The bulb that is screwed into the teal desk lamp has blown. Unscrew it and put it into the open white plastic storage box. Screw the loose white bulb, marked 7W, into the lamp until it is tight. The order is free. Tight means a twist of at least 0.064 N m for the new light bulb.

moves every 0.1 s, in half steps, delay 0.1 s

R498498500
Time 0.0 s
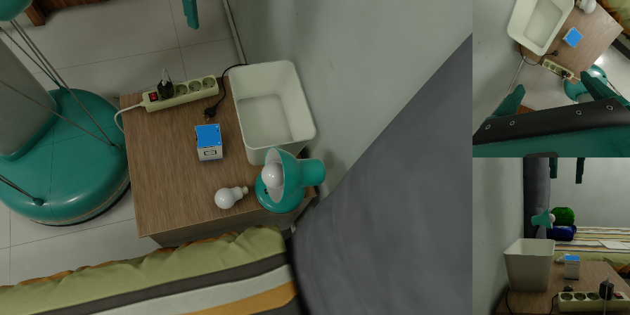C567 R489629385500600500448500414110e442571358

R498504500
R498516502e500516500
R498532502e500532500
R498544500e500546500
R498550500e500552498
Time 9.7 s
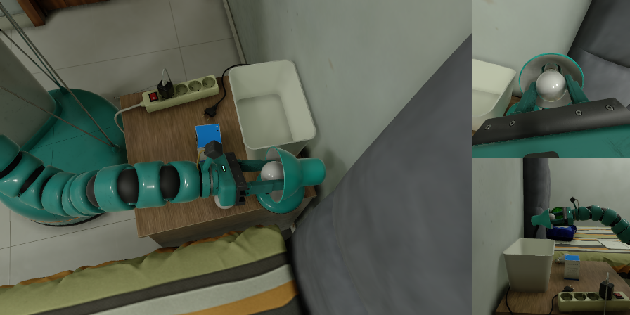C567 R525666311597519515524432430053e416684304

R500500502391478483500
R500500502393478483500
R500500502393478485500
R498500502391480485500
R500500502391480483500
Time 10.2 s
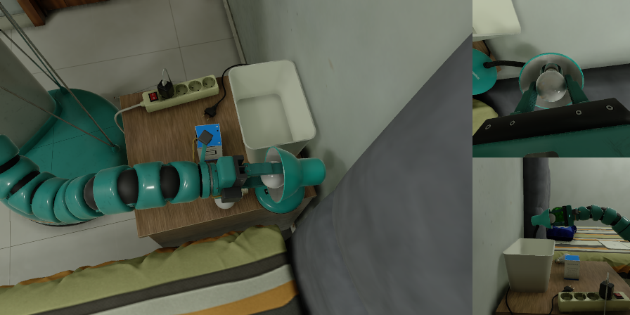C567 R525666311597519515515404525053e414681300

R500500502391478483500
R500498502399480484500
R500498502437488490500
R500498502476494497500
hold
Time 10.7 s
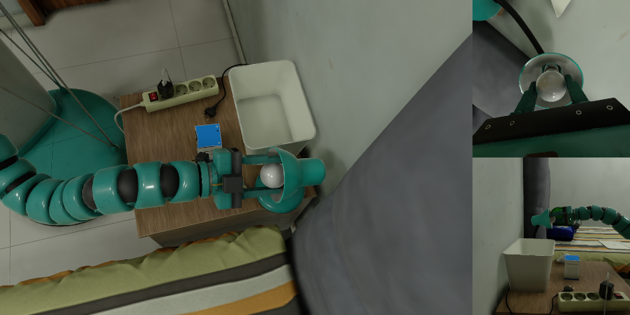C567 R524666311597519516499442582053e413679299

R500498502500500500500
R500498502500500500512
hold
hold
hold
hold
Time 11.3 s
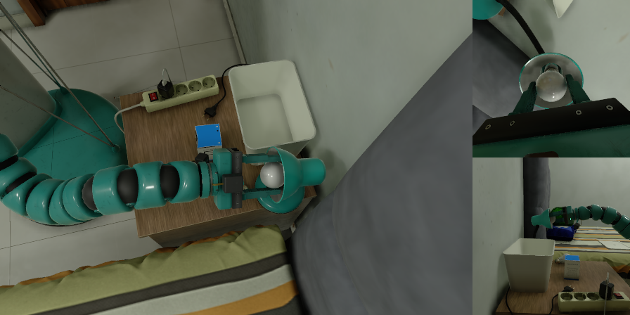C567 R525666311597520516499442582065e413679299

hold
R500500502506502499500
R500500502542510506500
R498500502581516514500
R500498502599518515500
R500498502601520516500e504504503
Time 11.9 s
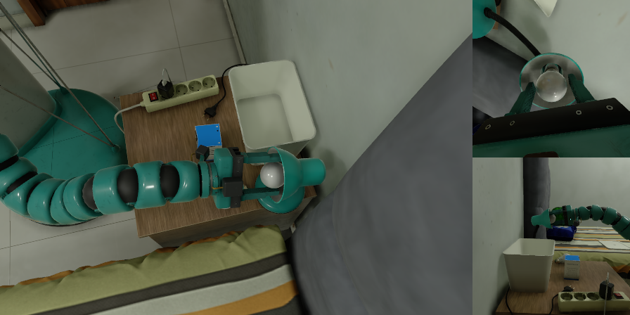C567 R524666311597520516509415552065e414681300

R500498502601520516500
R499498504601520516500
R500496502603520516500
R500498502602520518500
R500500502600520518500
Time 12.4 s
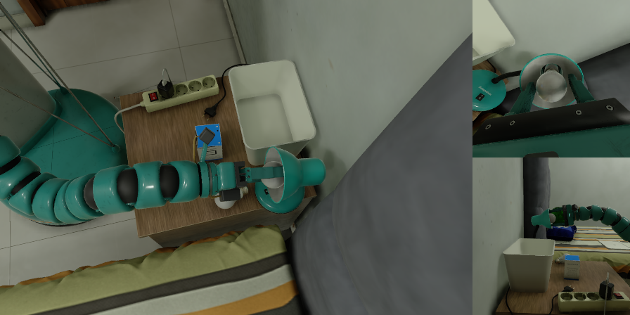C567 R524666311597519516524412459065e415683301

R500500502600520518500
R500498500601520516500
R500496500601520516500
R500498502601520516500e508508530
R500498502601520516500
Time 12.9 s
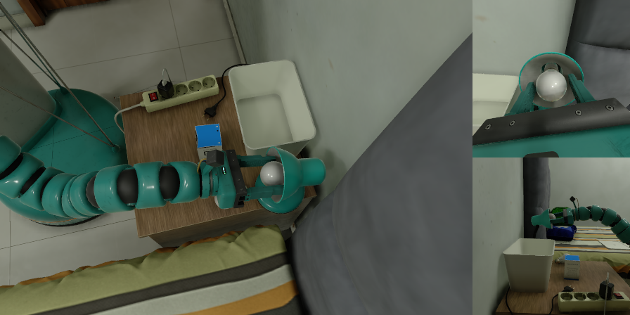C567 R525666311597519516518486403065e417686306

R499498504601520516500
R499498504600520518500
R500496502600520518500
R500498500601520516500
R500500502601520516500
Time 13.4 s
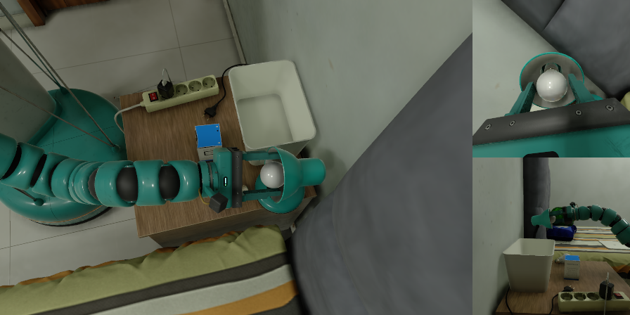C567 R525666311597519515496573432065e419685315

R500500502601520516500
R498498502600520518500
R498498502600520518500
R500500502601520516500
R500500502601520516500
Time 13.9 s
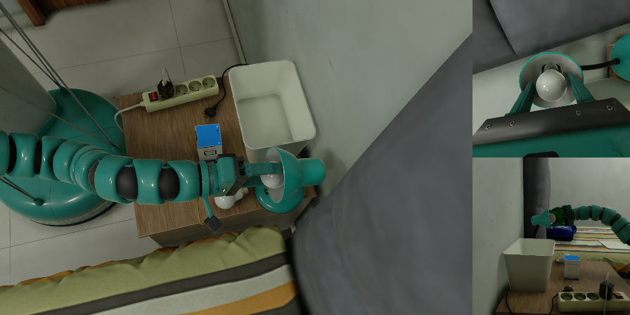C567 R525666311597519515478595521065e419680324

R499498504600520518500
R500496502593518516500
R498496500559512510500
R498498502
hold
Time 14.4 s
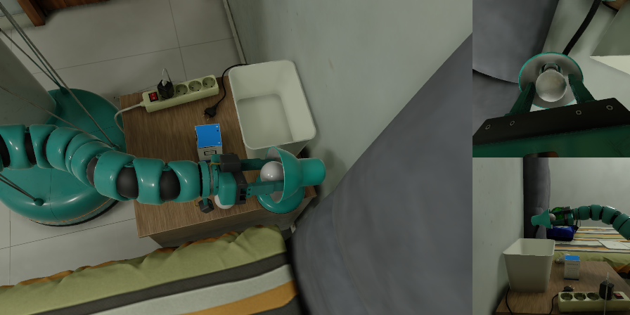C567 R524666311597520516476552582065e418675327

R500500502498500500485
hold
R500500502500500500500
hold
R500498502
hold
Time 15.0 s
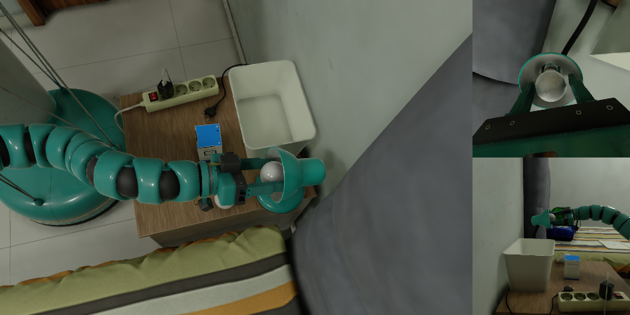C567 R524666311597520515476552582055e418675327

hold
hold
R500498502492498498500
R500500502456492493500
R500500502421484486500
R500500502401480485500
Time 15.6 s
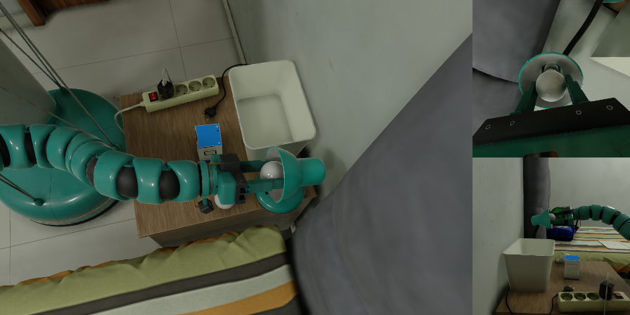C567 R524666311597520515476569568053e418678326

R500500502397478484500
R502498502397478484500
R500498502397480484500
R499498504397480484500e503522464
R499498504397478484500
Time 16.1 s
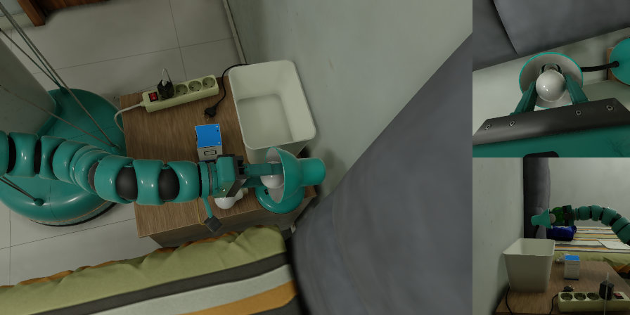C567 R524666311597519515484596479053e419684319

R500498502399478484500
R500498502399480484500
R500498502397480484500
R500498502397480484500
R500498502399480484500
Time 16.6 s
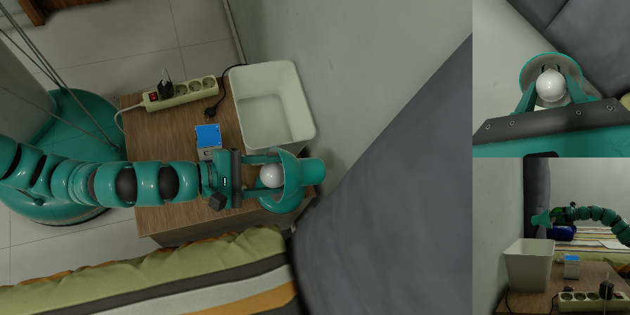C567 R524666311597519516507538408053e418686310

R499498504400480482500
R500498502400478482500
R500500502399478484500
R497498504399480484500
R497498504397480484500
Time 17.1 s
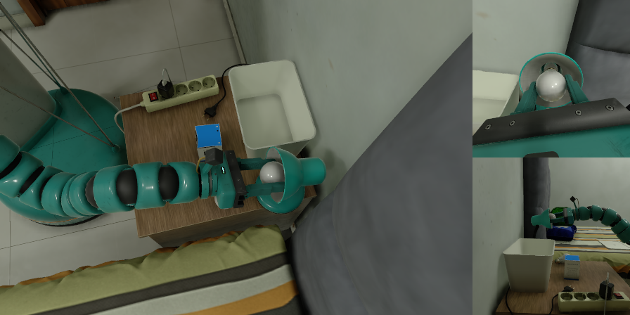C567 R524666311597519516524446419053e415684303

R500500502397478484500
R498500502399478484500
R498500502399480486500
R500500502397480486500
R500500502397480484500
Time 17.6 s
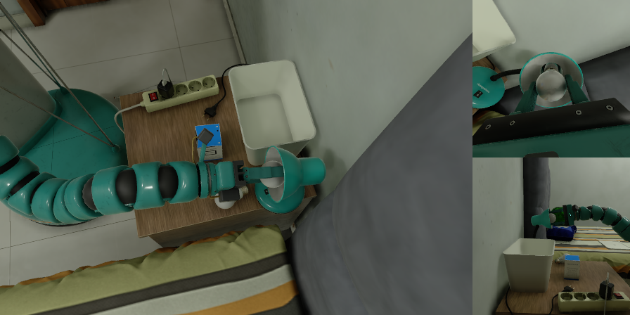C567 R524665311597519516519402502053e414681300

R498500502399480484500
R498500502399480484500
R500500502405480485500
R500500502438488492500
R500500502476496497500
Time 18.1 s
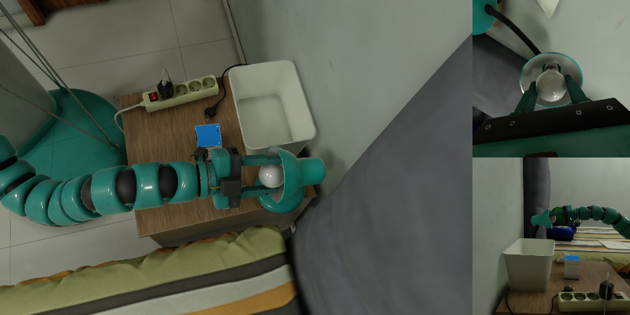C567 R524665311597519516499440580053e413679298

hold
hold
R500500502502500502512
hold
hold
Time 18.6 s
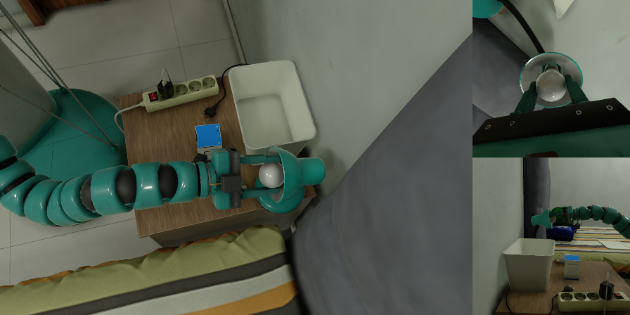C567 R524665311597520516498443582053e413679298

hold
R500498502506502501500
R500498502542510506500
R500498502579516512500
R500498502597520515500
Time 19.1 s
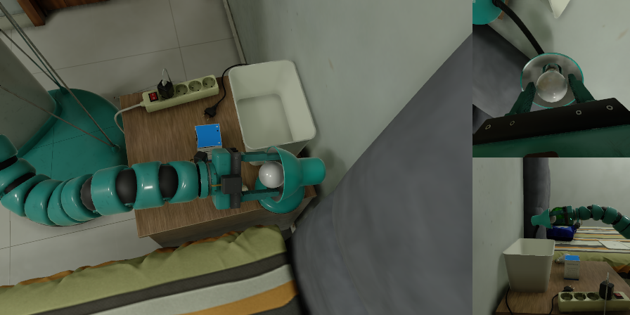C567 R524666311597520516504427568065e413680299

R500498502601520516500
R500498500603520516500
R500498502602520518500
R500498502600520518500
R500500502600520518500e503504507
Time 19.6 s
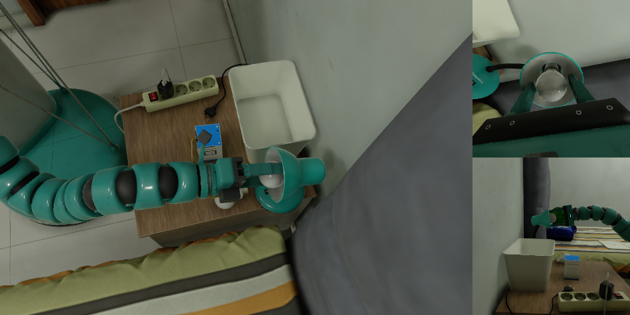C567 R524665311597519516523405479065e415683301

R500500502603520516500
R500498502601520516500
R500498502601520516500
R500496502600520518500
R500496502600520518500
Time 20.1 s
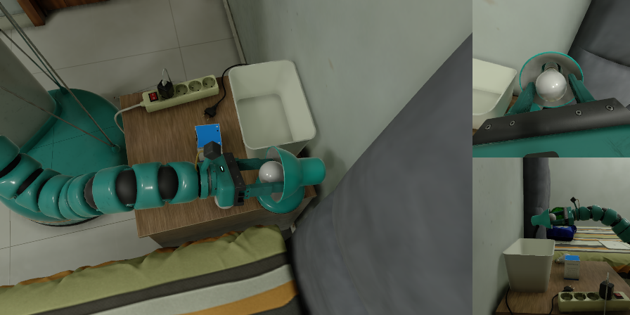C567 R524666311597519516522467408065e416685305

R500498502601520516500
R500498502603520516500
R500498500603520516500
R500498502601520516500
R500500502600520518500
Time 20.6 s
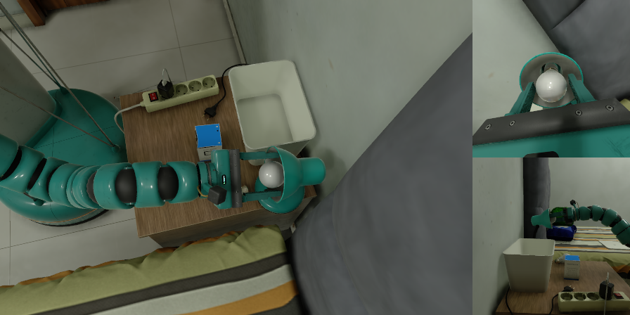C567 R524666311597519516502559419065e418686313

R498498502600520518500
R498498502600520518500
R500500502601520516500
R500498502601520516500
R500498502601520516500
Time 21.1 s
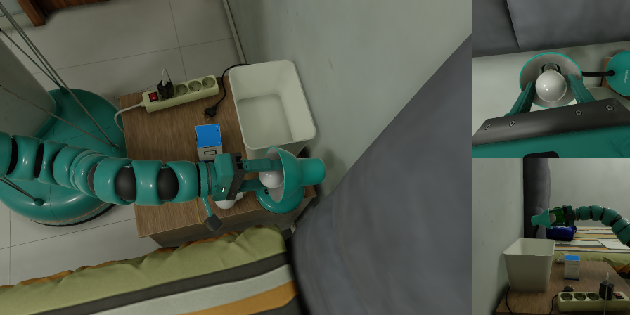C567 R524666311597519515481598502065e419682322

R500498502600520518500
R500498502600520518500
R499496504593518514500
R498496502559512510500
hold
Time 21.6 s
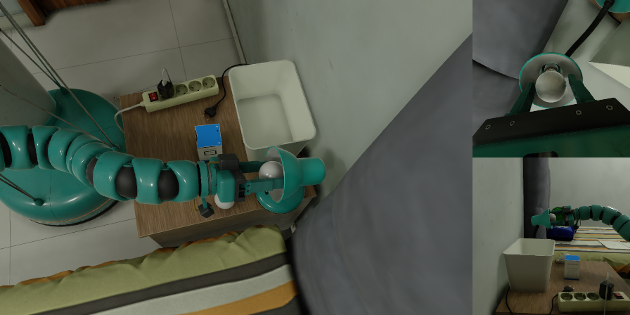C567 R524665311597519515476556579065e418676327

R500500502502500500500
R500502502498500500486
R500500502
hold
hold
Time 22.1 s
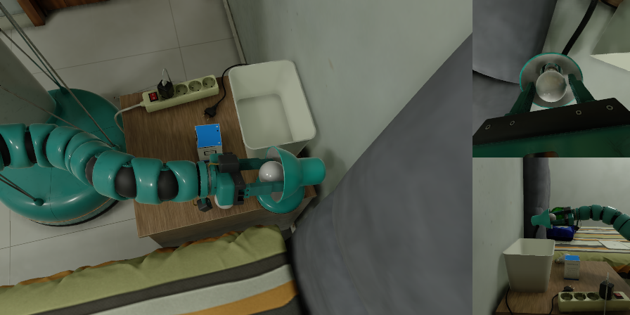C567 R524666311597519515477553582065e418676327

hold
hold
R500500502494498499500
R500500502458492494500
R500500502419484486500
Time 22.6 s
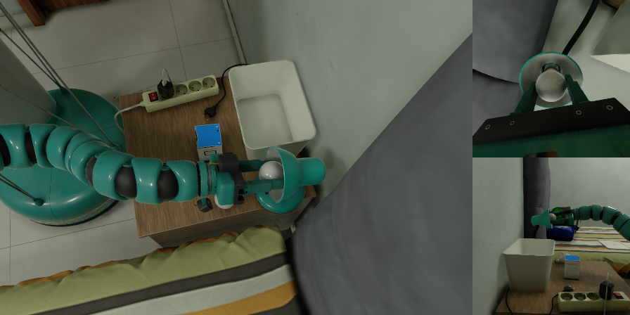C567 R524666311597519515476563574053e418677327

R500500502401480485500
R500500502397480484500
R500498502397478484500
R500498502397478484500
R500498502397480484497e501520462
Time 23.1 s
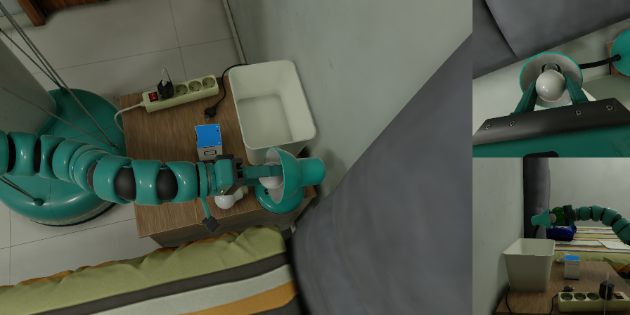C567 R524666311597519516483598488053e419684321

R500498502397480484500
R499498504397480484500
R500498502397480484500
R500498502399480484500
R500498502399480484500
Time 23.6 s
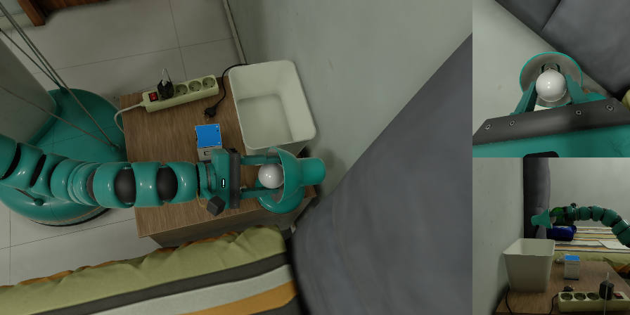C567 R524666311597519516505547412053e418686311

R499498504397480484500
R499498504398480482500
R500498502400480482500
R500498502399480484500
R499498504399480484500
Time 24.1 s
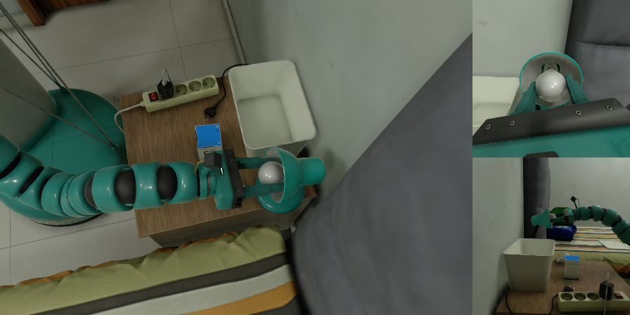C567 R524666311597519515523454414053e415685303

R497498504397480484500
R497498504397478484500
R500500502399478484500
R500500502399480484500
R498500502397480484500
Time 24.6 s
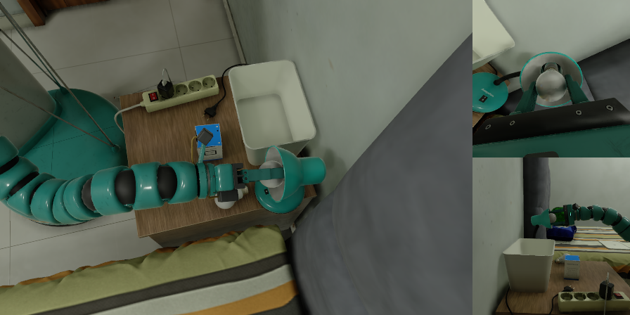C567 R523665311597518516520402493053e413682299

R500500502397480486500
R500500502399480484500
R500500502399480484500
R500500502405482485500
R500500502438490492500
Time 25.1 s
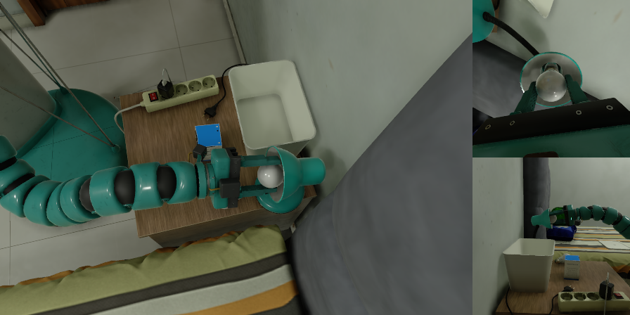C567 R523665311597519516500436576053e412679298

R500500502476496497500
hold
hold
R500500502502500500512
hold
hold
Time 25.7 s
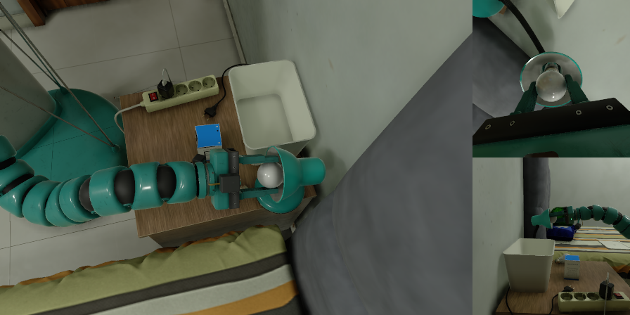C567 R523665311597519516497444583053e412679298

hold
R500496502506502501500
R500496502541510508500
R500498502581516514500
R498498502599520515500e502506502
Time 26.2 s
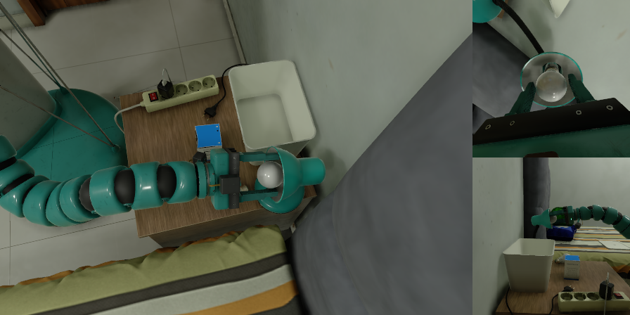C567 R523665311597519516503428569065e412680298

R498500500601520516500
R500500502601520516500
R500498502603520516500
R498498502603520516500
R498498502600520518500
